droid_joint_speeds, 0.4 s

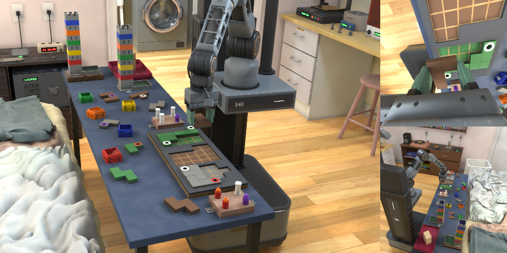R joints 38 30 103 0 47 136, 419 -285 90, -1 0 -100, 10 -100 0, 55. Torso joints 358. Base. Camera 1742 -731 707, -87 27 -42, 28 96 3

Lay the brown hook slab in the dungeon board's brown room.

[0.00, 0.00, 0.00, 0.00, 0.00, 0.00, 0.53, 0.000, 0.216, -0.001, -0.028]
